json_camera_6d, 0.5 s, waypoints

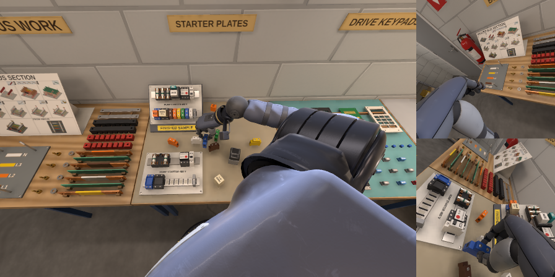R -11 -6 707, 0 54 84, -97 -21 14, 3, tips 15 34 124, 17 59 126, 7 45 62, -10 43 56, -22 42 51. L -567 159 251, 0 54 84, 70 61 -39, 96, tips 15 12 123, 21 -106 124, 4 -106 125, -13 -107 122, -28 -104 102. Base. Head -44 57. Camera 728, 0 -54 -84
{"right": {"position": [-0.011, -0.006, 0.707], "rotation": [-0.256, 0.817, -0.517, -0.967, -0.214, 0.140], "gripper": 0.003, "thumb": [0.015, 0.034, 0.124], "index": [0.017, 0.059, 0.126], "middle": [0.007, 0.045, 0.062], "ring": [-0.010, 0.043, 0.056], "little": [-0.022, 0.042, 0.051]}, "left": {"position": [-0.567, 0.159, 0.251], "rotation": [0.719, -0.587, 0.373, 0.695, 0.605, -0.387], "gripper": 0.096, "thumb": [0.015, 0.012, 0.123], "index": [0.021, -0.106, 0.124], "middle": [0.004, -0.106, 0.125], "ring": [-0.013, -0.107, 0.122], "little": [-0.028, -0.104, 0.102]}, "base": [0.000, 0.000, 0.000], "head": [-0.768, 1.003]}

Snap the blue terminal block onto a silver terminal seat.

{"right": {"position": [-0.067, 0.077, 0.649], "rotation": [-0.070, 0.839, -0.539, -0.998, -0.060, 0.036], "gripper": 0.000, "thumb": [0.018, 0.051, 0.118], "index": [0.019, 0.041, 0.119], "middle": [0.007, 0.045, 0.062], "ring": [-0.011, 0.043, 0.055], "little": [-0.022, 0.042, 0.051]}, "left": {"position": [-0.567, 0.159, 0.251], "rotation": [0.719, -0.587, 0.373, 0.695, 0.605, -0.387], "gripper": 0.096, "thumb": [0.015, 0.012, 0.123], "index": [0.021, -0.106, 0.124], "middle": [0.004, -0.106, 0.125], "ring": [-0.013, -0.107, 0.122], "little": [-0.028, -0.104, 0.102]}, "base": [0.000, 0.000, 0.000], "head": [-0.768, 1.003]}
